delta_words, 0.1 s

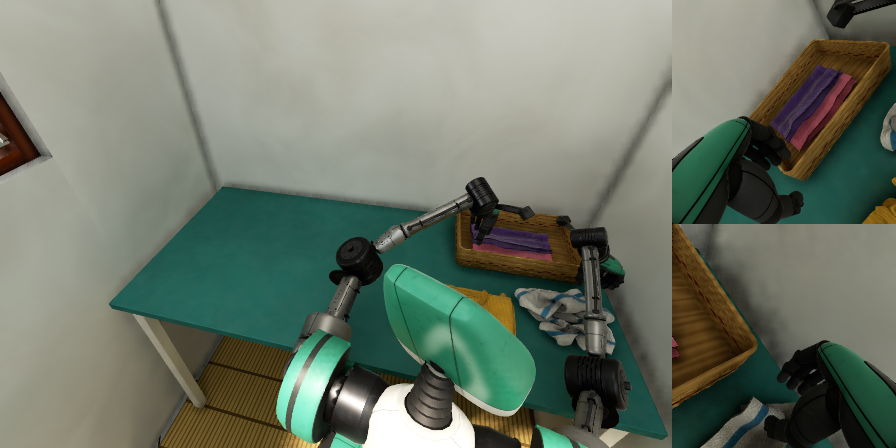R 700 762 658, 0 100 0, 98 0 17, 40, tips 15 19 125, 21 75 125, 4 74 125, -13 75 122, -27 77 109. L 398 647 735, 0 100 0, -59 0 -81, 39, tips 15 -20 124, 21 -74 125, 4 -74 125, -12 -75 122, -28 -77 109. Base. Camera 1651, -2 62 78, 100 4 0

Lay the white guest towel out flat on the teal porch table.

R left 1 down 3 tipaway 0 open 5t500497500i500503500m500503500r500503500l500503500 L right 0t500499500i500500500m500500500r500501500l500500500 B500500500
